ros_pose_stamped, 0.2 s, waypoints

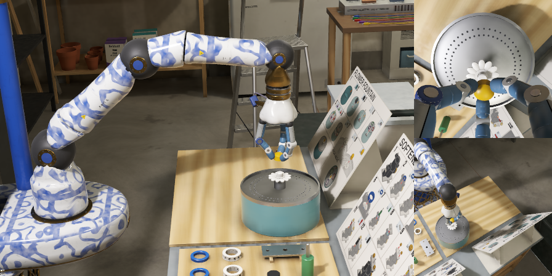R 623 -74 189, -1 1 -100, 100 5 -1, 18, tips 0 -16 146, 16 9 146, -15 9 146. Base. Camera 375 -1635 879, 4 93 -38, 100 -7 -5
pose: {position: {x: 0.6228, y: -0.0744, z: 0.1887}, orientation: {x: -0.688, y: -0.725, z: 0.000, w: 0.005}}
gripper: {position: 0.0183}
thumb: {thumb_x: 0.0000, thumb_y: -0.0157, thumb_z: 0.1461}
index: {index_x: 0.0156, index_y: 0.0094, index_z: 0.1458}
middle: {middle_x: -0.0152, middle_y: 0.0086, middle_z: 0.1464}
base: {forward: 0.0000, left: 0.0000, turn_left: 0.000}

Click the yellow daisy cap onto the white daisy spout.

pose: {position: {x: 0.6244, y: -0.0784, z: 0.1894}, orientation: {x: -0.690, y: -0.723, z: 0.000, w: 0.001}}
gripper: {position: 0.0038}
thumb: {thumb_x: 0.0000, thumb_y: 0.0023, thumb_z: 0.1371}
index: {index_x: -0.0064, index_y: -0.0036, index_z: 0.1328}
middle: {middle_x: 0.0078, middle_y: -0.0054, middle_z: 0.1314}
